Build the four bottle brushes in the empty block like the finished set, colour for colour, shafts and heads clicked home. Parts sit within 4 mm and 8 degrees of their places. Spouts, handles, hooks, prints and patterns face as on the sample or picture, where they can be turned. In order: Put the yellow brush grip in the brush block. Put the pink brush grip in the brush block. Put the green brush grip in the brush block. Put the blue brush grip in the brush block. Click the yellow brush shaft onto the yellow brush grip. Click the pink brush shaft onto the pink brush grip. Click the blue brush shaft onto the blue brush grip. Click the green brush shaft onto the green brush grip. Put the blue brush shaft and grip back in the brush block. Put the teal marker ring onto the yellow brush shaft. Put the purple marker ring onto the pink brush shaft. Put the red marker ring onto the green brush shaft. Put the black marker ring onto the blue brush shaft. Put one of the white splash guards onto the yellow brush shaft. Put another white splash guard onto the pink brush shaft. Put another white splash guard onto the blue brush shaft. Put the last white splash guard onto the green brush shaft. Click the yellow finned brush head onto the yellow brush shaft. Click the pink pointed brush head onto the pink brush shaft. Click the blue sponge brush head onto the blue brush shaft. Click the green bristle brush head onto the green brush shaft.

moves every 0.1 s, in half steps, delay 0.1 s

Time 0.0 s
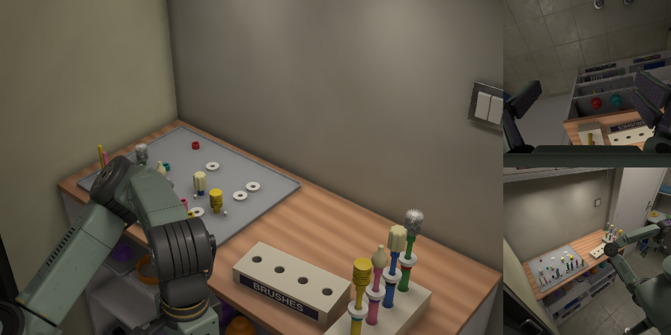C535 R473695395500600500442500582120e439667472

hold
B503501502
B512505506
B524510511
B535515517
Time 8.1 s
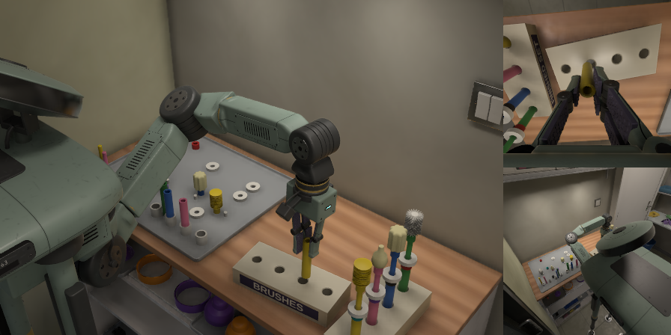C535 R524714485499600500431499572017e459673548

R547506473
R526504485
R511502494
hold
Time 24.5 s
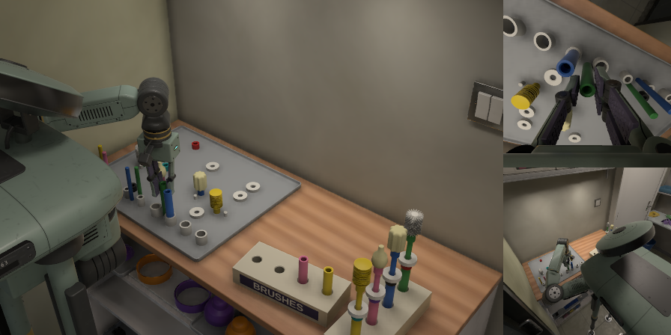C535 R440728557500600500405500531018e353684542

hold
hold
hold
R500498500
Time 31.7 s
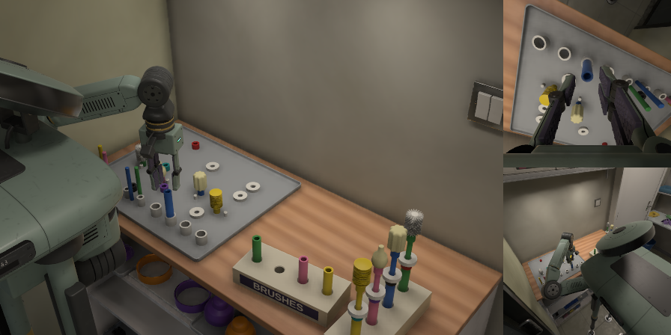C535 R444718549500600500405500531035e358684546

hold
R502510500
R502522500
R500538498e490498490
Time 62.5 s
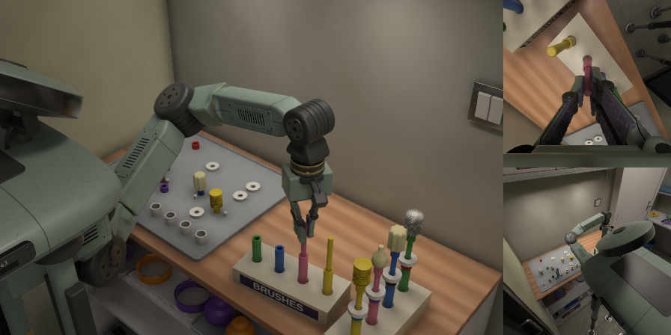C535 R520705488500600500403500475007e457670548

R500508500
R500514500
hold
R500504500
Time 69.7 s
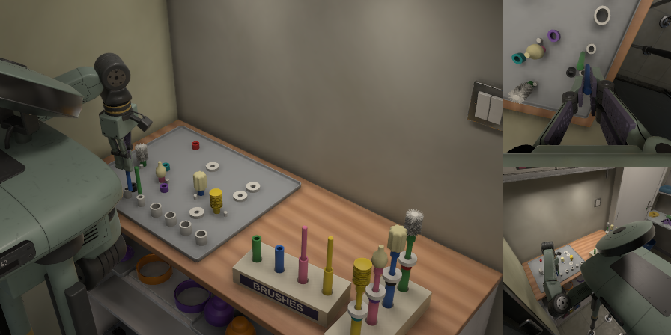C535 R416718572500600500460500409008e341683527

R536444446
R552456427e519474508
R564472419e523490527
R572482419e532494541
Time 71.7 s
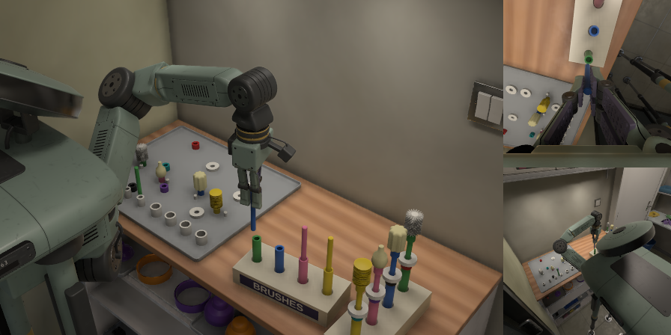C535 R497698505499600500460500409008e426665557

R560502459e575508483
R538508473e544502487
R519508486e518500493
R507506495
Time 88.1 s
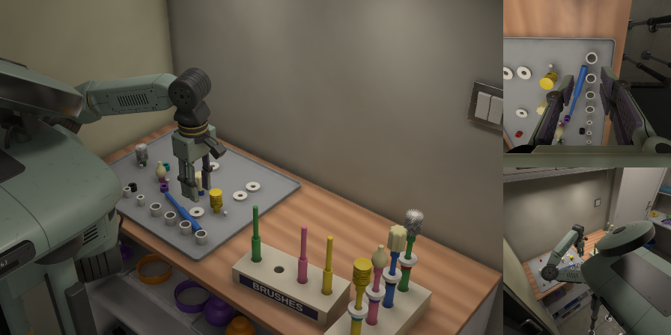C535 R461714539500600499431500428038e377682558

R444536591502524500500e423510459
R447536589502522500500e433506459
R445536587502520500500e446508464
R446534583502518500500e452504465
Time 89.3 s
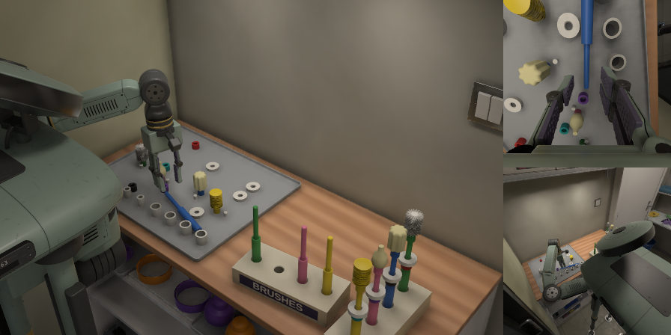C535 R441731569506599490416500446038e355691546

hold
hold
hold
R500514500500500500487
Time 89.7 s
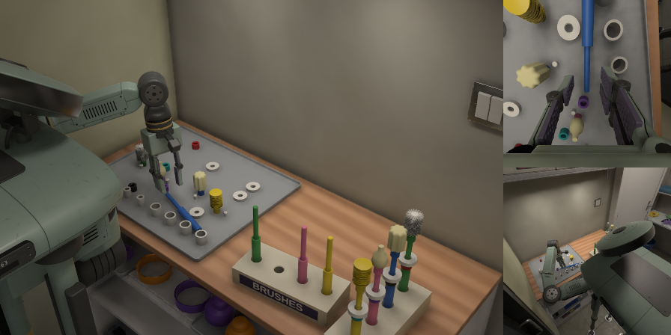C535 R442733569508599488416500446038e354693547

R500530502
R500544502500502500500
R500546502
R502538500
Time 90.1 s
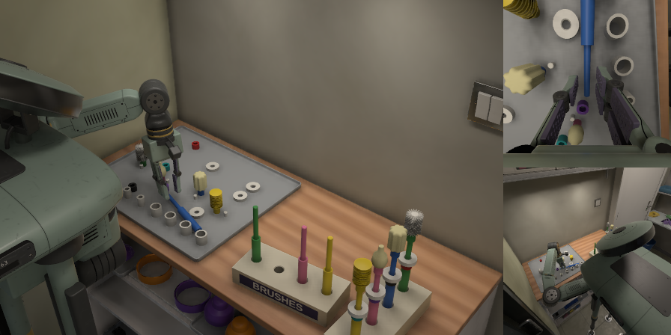C535 R442739569508599488415500447025e354696547

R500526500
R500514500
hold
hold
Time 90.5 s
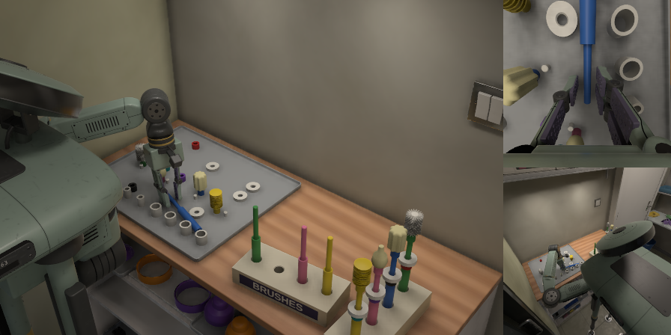C535 R442744569508599488415500447025e353699547

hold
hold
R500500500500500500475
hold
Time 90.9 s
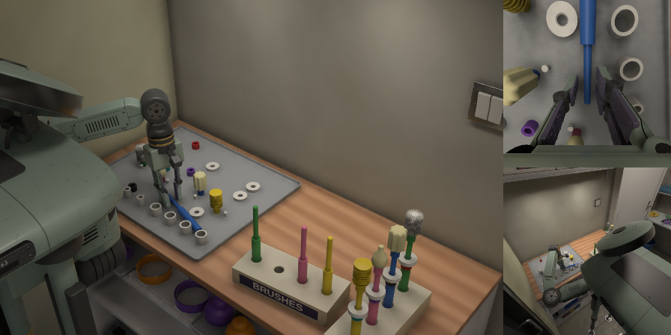C535 R442744569508599488415500447024e353699547

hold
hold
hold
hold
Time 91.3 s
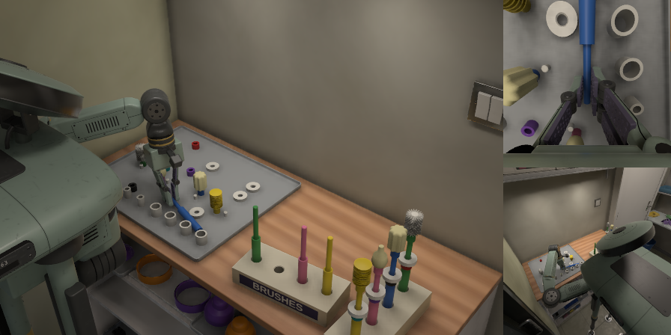C535 R442744569508599488415500447010e353699547

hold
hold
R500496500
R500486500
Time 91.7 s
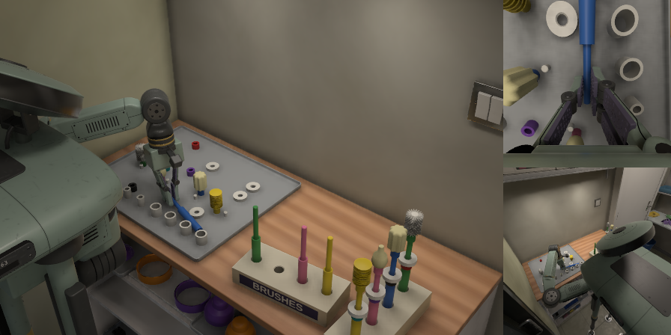C535 R442744569508599488415500447009e353699547

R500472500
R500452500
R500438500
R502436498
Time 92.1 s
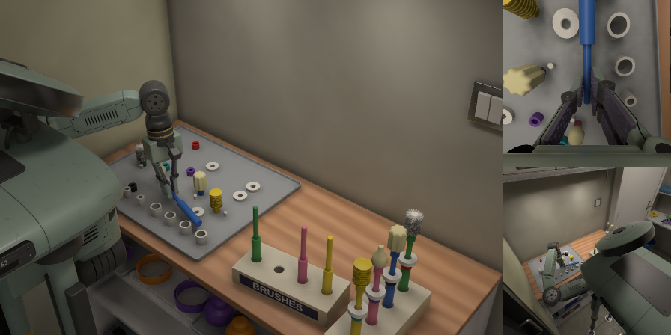C535 R442737569508599488415500447009e354697547

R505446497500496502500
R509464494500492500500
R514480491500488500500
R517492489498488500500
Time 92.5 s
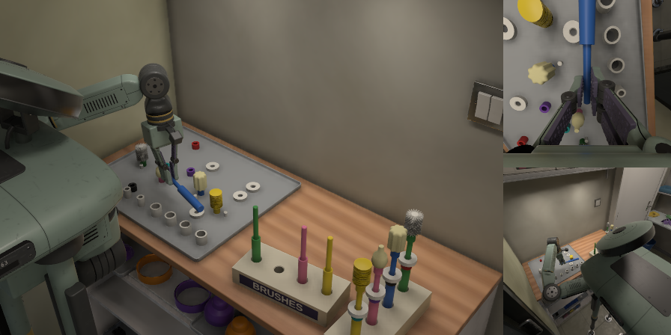C535 R443727568508599489418500443009e356690547

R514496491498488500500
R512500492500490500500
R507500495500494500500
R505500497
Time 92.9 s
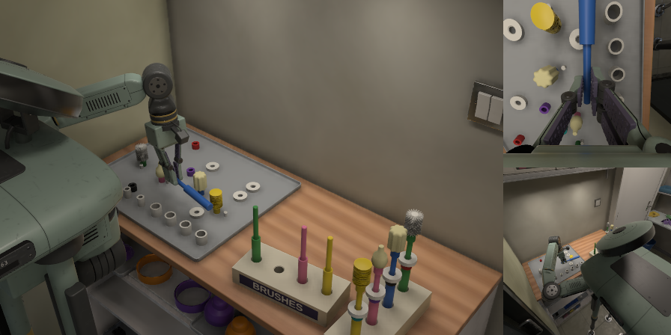C535 R446726566508599489422500437009e357688547

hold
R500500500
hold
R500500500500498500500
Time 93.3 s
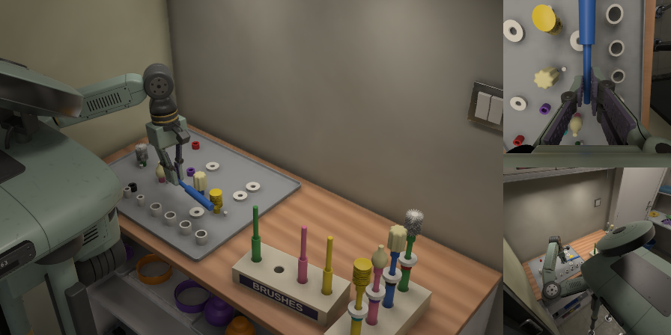C535 R446726566509599489422500437009e357688547

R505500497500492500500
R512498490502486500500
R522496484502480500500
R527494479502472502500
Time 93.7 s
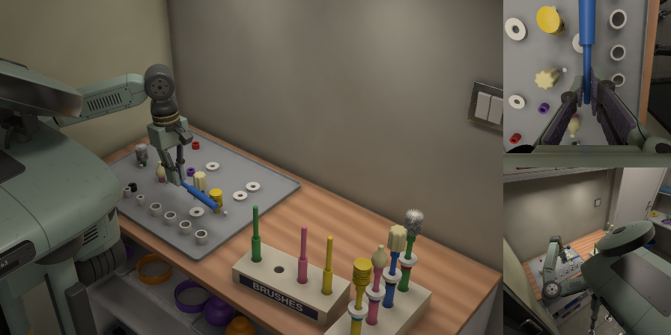C535 R448726565509599491427500432009e357687547

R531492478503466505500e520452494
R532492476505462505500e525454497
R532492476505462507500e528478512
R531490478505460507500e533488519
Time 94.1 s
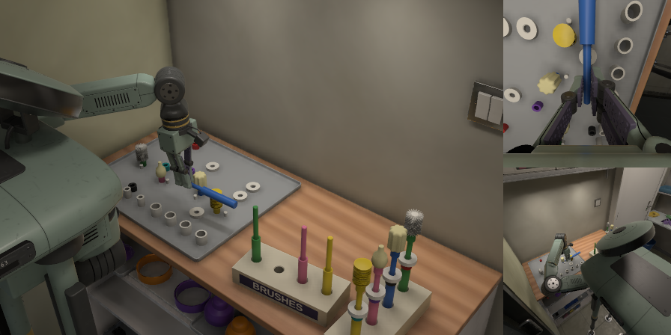C535 R454724560507600495446500416009e361678546

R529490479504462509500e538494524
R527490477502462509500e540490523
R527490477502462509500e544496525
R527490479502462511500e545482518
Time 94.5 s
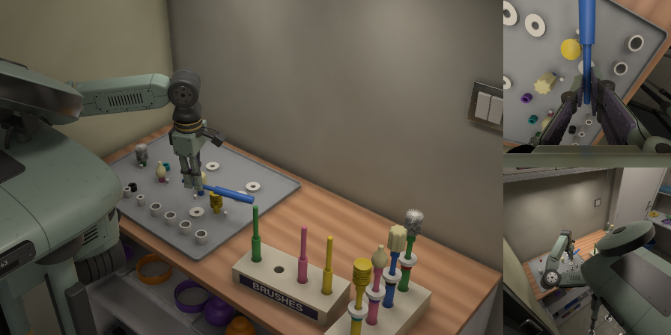C535 R460722555502600499472500404009e369676551

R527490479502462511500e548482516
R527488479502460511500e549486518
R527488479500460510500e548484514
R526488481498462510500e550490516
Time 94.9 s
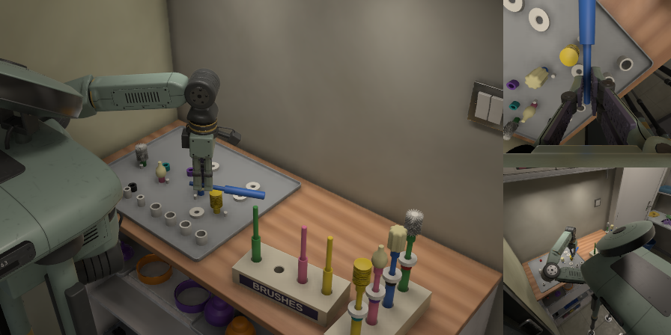C535 R466720550493600500503500400009e382672555

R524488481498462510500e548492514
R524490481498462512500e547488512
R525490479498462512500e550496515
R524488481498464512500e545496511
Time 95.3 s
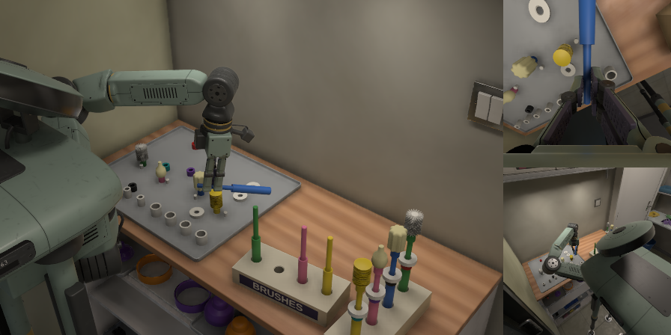C535 R471718547486599496527500404009e389671557

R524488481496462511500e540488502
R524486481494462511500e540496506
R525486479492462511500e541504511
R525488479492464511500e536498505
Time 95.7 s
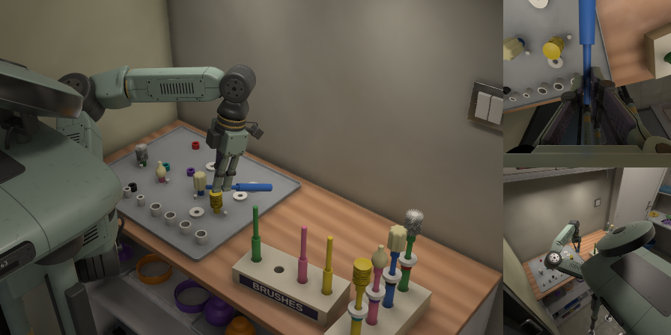C535 R476715542480597488552500414009e398669559

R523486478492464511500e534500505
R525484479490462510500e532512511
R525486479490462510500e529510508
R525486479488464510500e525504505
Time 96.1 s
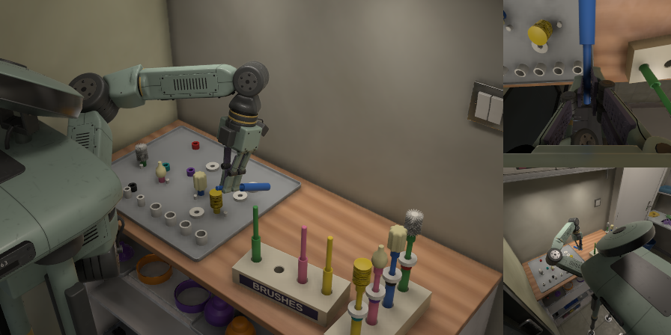C535 R481712538477594475573500431009e406670560

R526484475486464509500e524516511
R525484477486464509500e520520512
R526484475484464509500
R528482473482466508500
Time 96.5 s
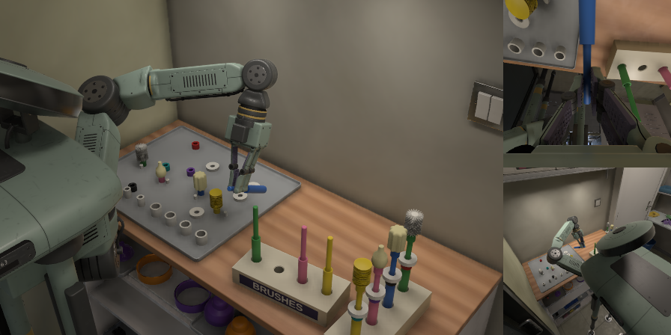C535 R486709533479590461588500452009e411673562

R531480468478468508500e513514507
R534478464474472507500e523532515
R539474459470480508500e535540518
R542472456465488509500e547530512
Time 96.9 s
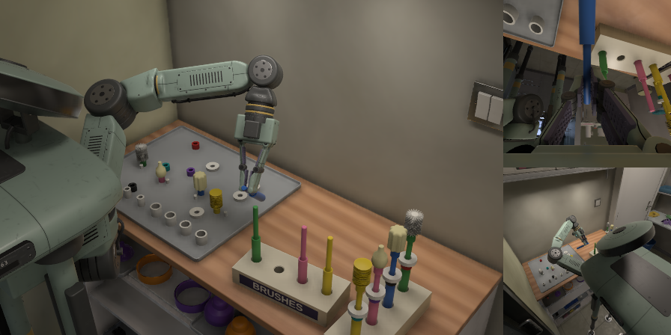C535 R493705526484580443596500472009e414676563

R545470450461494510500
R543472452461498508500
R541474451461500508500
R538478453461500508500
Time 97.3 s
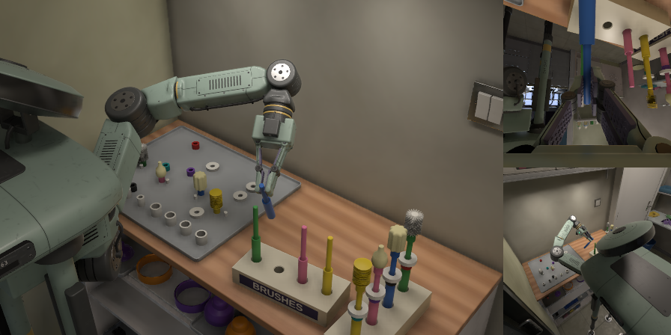C535 R502699516481561423597500476009e425682565

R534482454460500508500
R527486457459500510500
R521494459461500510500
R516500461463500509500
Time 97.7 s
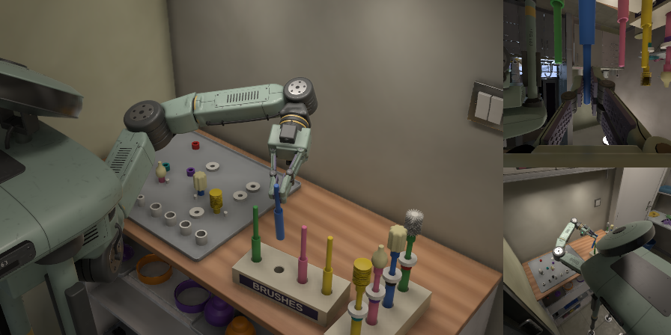C535 R508695506477535409597500475009e434692567

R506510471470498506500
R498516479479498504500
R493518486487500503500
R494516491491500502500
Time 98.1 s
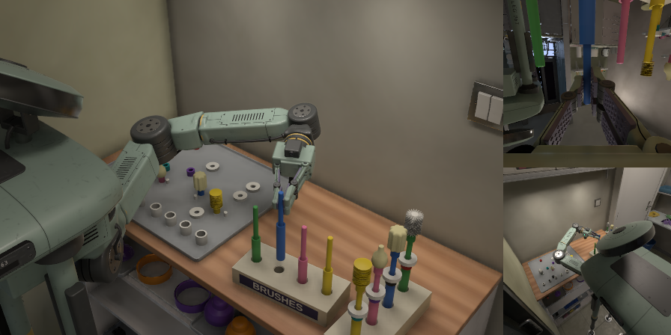C535 R509697500476516404597500476009e435702568

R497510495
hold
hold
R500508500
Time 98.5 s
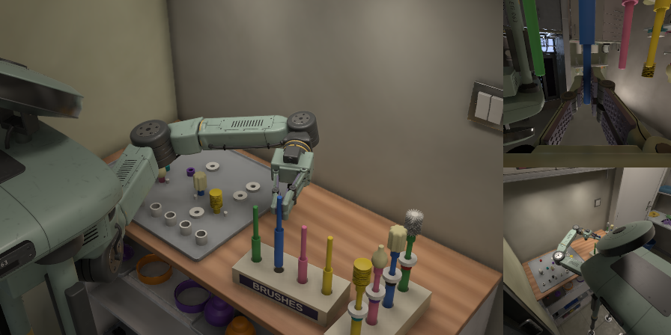C535 R509699499476513404597500476009e435706569

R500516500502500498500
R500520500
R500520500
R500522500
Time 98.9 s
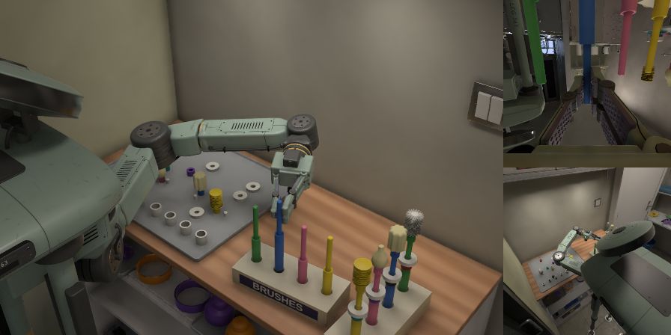C535 R509702499476515404597499476009e435706569

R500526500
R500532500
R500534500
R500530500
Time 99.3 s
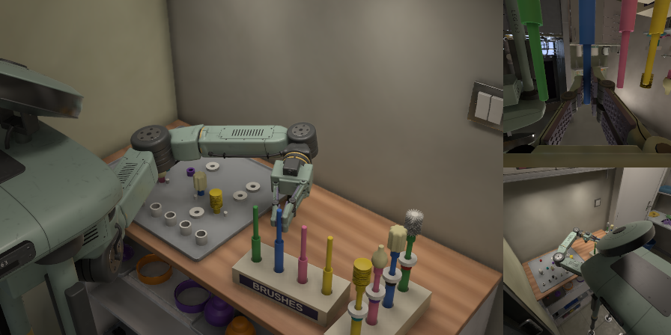C535 R508708499476514404597500476009e434709569

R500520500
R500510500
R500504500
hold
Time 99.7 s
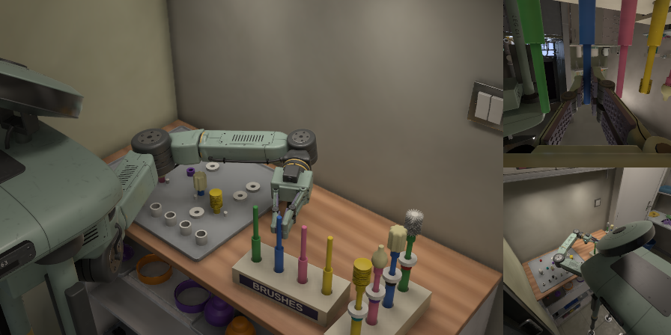C535 R508712499476514404597499476009e434712569

hold
R500502500500500500528
hold
hold
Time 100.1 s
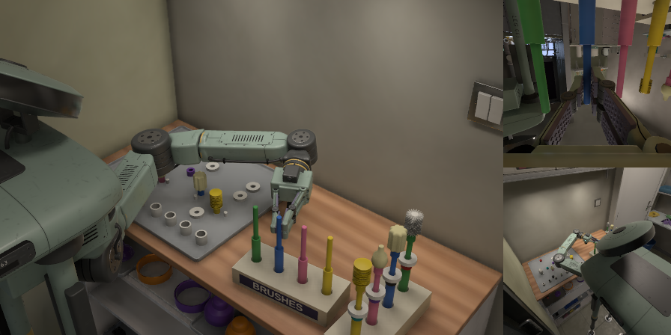C535 R508712499476514404597499476012e434712569

hold
hold
hold
hold
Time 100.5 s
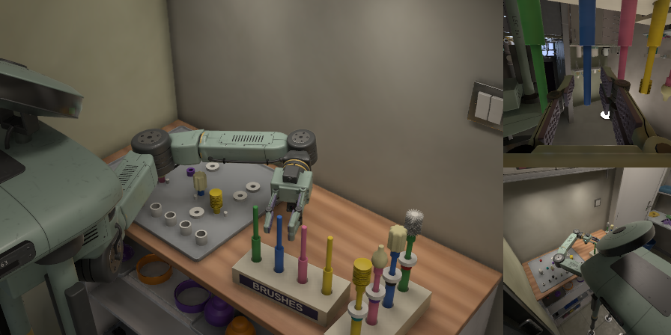C535 R508712499476514404597499476038e434712569

hold
R501498506500498500500
R505496515500494500500
R509496524502486500500
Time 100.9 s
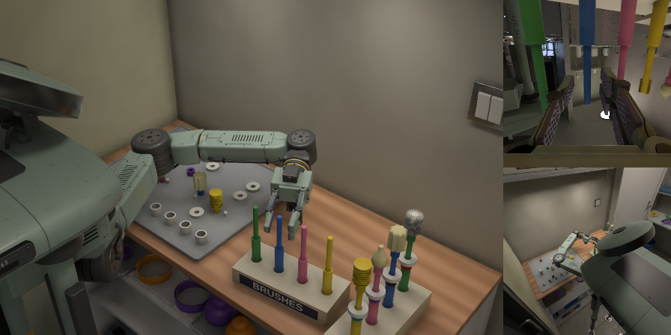C535 R509712500477514404597499477038e434712569

R510496531504476501500
R508496540508468500500
R504496548511466498500
R498498557516466499500
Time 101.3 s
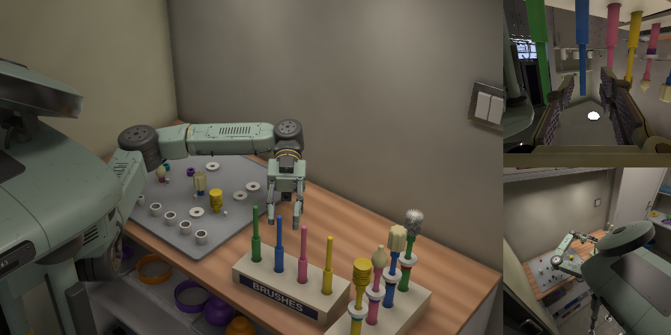C535 R511711507494518402600500494038e426710571

R490502565524468503500
R479504569530476504500
R472506576534484505500
R465508579538492506500
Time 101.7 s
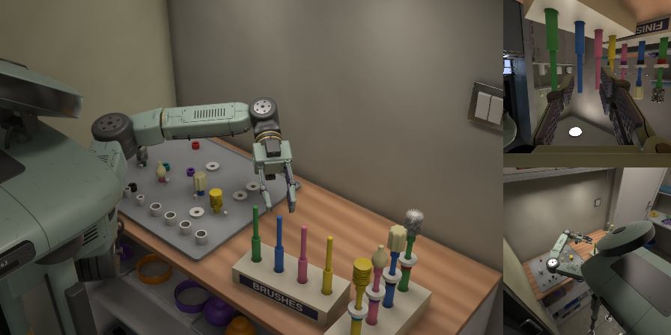C535 R508711521513535407599500514038e412702571

R463510578540496506500
R461510578540500506500
R459512581539504508500
R456514583539506508500e488446481
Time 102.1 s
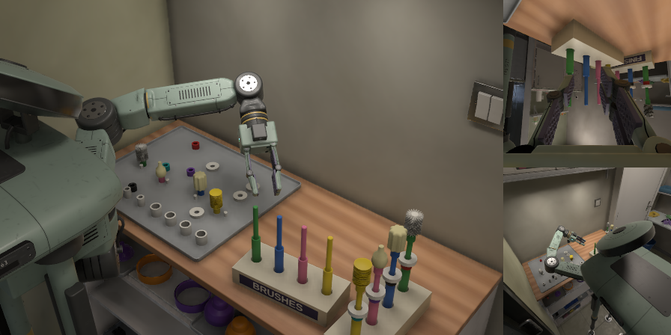C535 R500713537514560421599499517038e405690568

R454516584539506508500
R454518584540506506500
R454520593540504506500
R453524598540504506500
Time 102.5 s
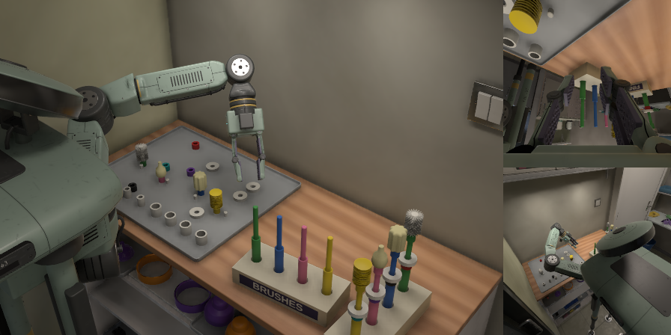C535 R491717555509580440599500514038e401681565

R453526600540504506500
R450528602538504506500
R448530604536502505500
R442532602532504505500
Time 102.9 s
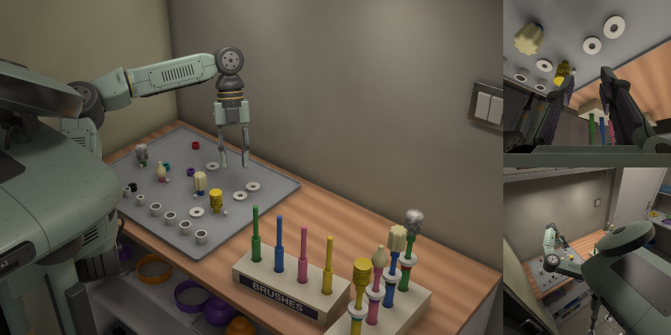C535 R481722576504593463599500512038e398676562

R437532595530506504500
R429532587528512502500
R421528575524518501500
R409526563522524501500
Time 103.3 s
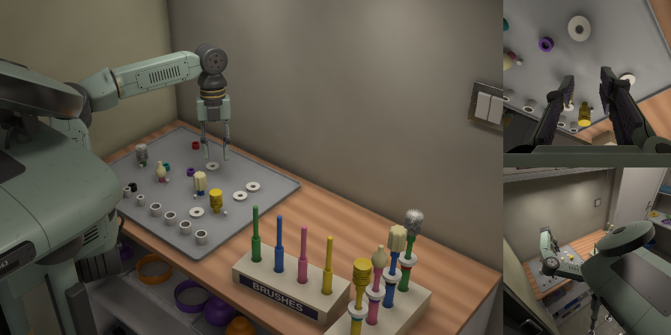C535 R468728596501598483600500506038e391676561

R402524547520530500500
R397522532516534499500
R402516518513534499500
R414516513510532500500
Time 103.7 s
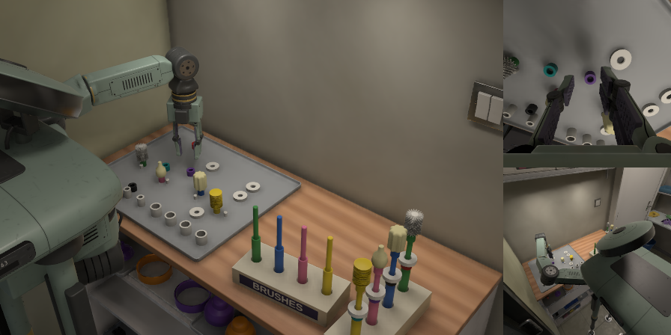C535 R448733605500600495599500484038e377678556

R434514505506526499500
R457514501502518498500
R471514500502512500500
R484510499
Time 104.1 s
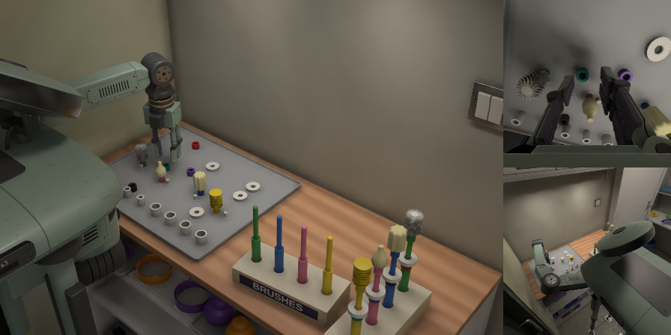C535 R435736606500600500595499468038e365681550

R494506499500502500500
hold
hold
hold
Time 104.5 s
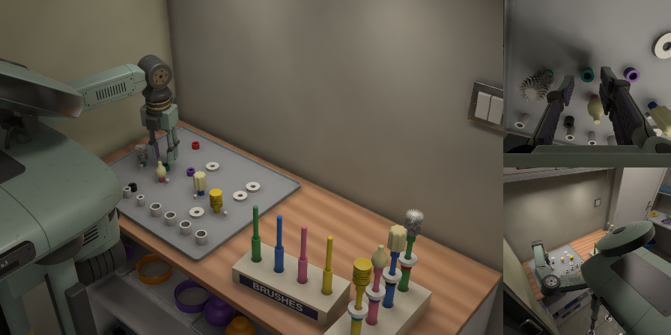C535 R434737606500600500594500466038e363682550

R500514498
R498530498
R498538500
R500534502
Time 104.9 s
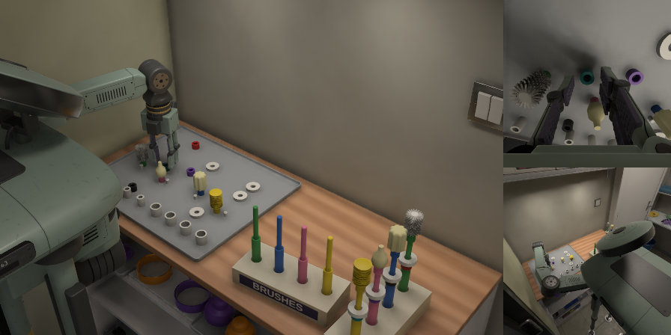C535 R433741606500600500594500466038e363683550

R500522500
hold
hold
hold
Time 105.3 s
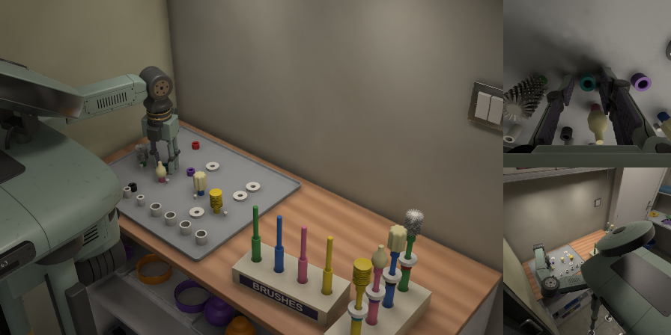C535 R433744606500600500594500466038e362685550

R500500500500500500480
hold
hold
hold
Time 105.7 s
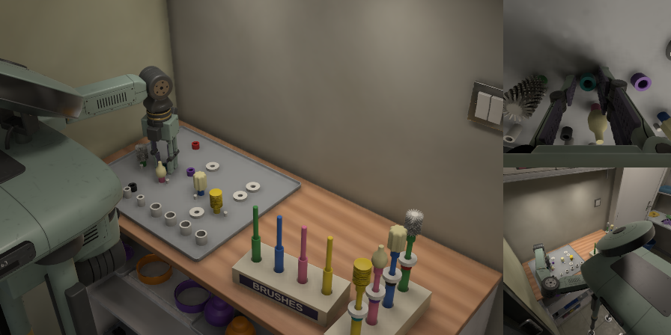C535 R433744606500600500594500466028e362685550

hold
hold
R500498500
R500486500500500500495
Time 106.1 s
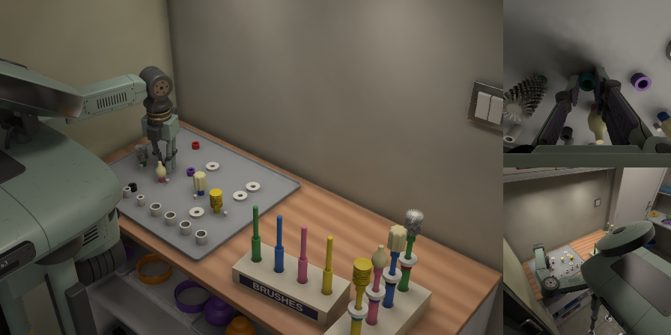C535 R433744606500600500594500466021e362685550

R502470500
R505444495
R513424486500502500500
R525412468500504500500
